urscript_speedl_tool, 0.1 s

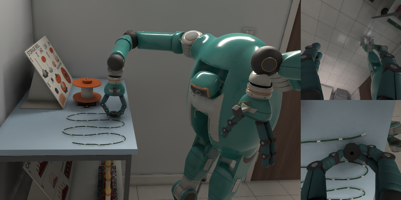R -122 533 1133, 0 100 0, 99 0 13, 28, tips 0 -22 145, 12 23 146, -12 22 146. L 289 368 640, 0 100 0, -53 0 85, 126, tips 0 75 145, 12 -74 147, -12 -74 147. Base. Camera 554, 3 37 93, 100 -9 0

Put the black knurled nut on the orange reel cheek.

speedl(in_tool([0.000, 0.000, 0.000, 0.00, 0.00, 0.00]), a=5) # right
rq_move(229) # right
set_thumb([0.000, 0.000, 0.000]) # right
set_index([0.000, 0.000, 0.000]) # right
set_middle([0.000, 0.000, 0.000]) # right
speedl(in_tool([0.000, 0.000, 0.000, 0.00, 0.00, 0.00]), a=5) # left
rq_move(0) # left
set_thumb([0.000, 0.000, 0.000]) # left
set_index([0.000, 0.000, 0.000]) # left
set_middle([0.000, 0.000, 0.000]) # left
set_base([0.000, 0.000, 0.00])
